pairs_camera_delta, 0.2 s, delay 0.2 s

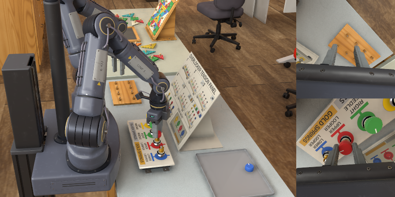R 37 137 1578, -2 87 49, 43 -43 79, 31. L -141 -132 1870, -2 87 49, -74 -34 58, 39. Base. Camera 1839, 1 -87 -49

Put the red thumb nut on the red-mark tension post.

R: position x=+0 y=-1 z=+0 rotation rx=-0.8 ry=+45.9 rz=+25.6 grip=-10 | L: position x=+0 y=+0 z=+0
